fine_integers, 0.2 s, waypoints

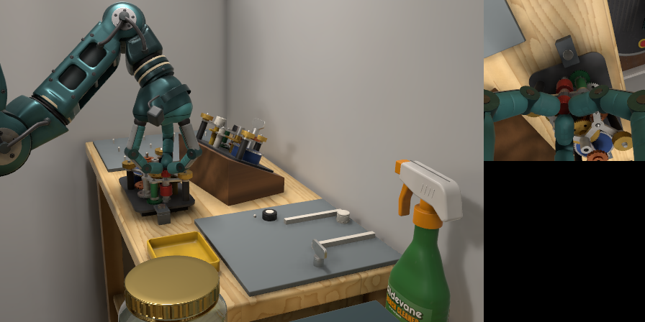R 339 143 70, 0 0 -100, -87 49 0, 10, tips 0 -14 136, 12 7 136, -11 7 136. Base. Camera 458 -701 379, 1 95 -32, 100 -1 1
33933,14327,7045,-15916,27064,53,1049,0,-1370,13593,1186,685,13594,-1147,662,13606,0,0,0

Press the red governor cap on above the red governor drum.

33931,14328,6564,-15925,27090,59,0,0,-771,13188,583,83,13107,-396,112,13063,5,0,-4
